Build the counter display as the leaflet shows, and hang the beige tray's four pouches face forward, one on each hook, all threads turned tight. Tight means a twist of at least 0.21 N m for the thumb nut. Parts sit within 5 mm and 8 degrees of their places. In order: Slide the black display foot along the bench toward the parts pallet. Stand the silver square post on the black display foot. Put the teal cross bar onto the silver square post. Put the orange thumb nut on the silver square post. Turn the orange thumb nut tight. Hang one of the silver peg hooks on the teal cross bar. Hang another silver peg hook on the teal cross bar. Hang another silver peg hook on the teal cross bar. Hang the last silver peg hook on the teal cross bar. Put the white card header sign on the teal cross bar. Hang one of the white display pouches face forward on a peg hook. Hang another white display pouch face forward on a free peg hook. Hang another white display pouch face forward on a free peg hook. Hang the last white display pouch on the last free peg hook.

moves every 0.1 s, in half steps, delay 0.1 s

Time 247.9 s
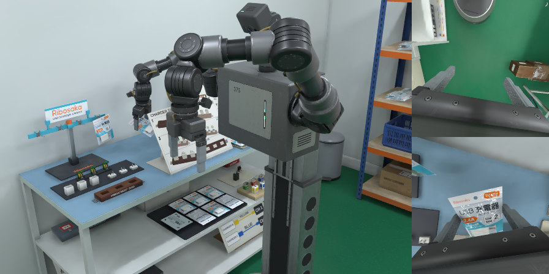C522 R411693760483593532540477588093e475605756 L485625503500600501561500420110e549549506

R424500417515504522500
R422500416515506522500
R422498418514506524500
R422498418516506525500
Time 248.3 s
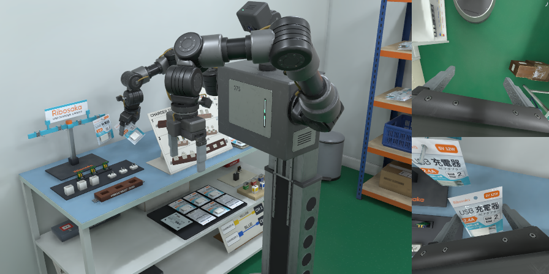C522 R395693743470585542548475584093e459609748 L485625503500600501561500420110e549549505

R421498420516504527500
R421498422516504527500
R436500436513504522500
R451500450510504517500e440516443 Le500502500
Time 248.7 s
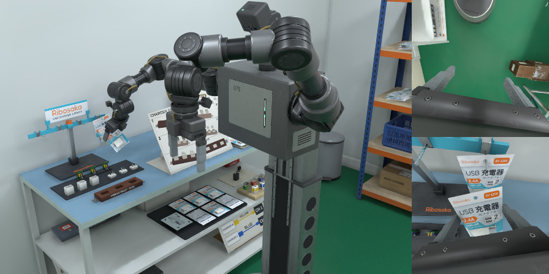C522 R381693727457574551554476580093e442616736 L485625503500600501561500420110e549549505

R460498461509502515500e449500450
R454492461509502515500e447490443
R441492448512502519500e436496426
R428496434512502524500e430500402
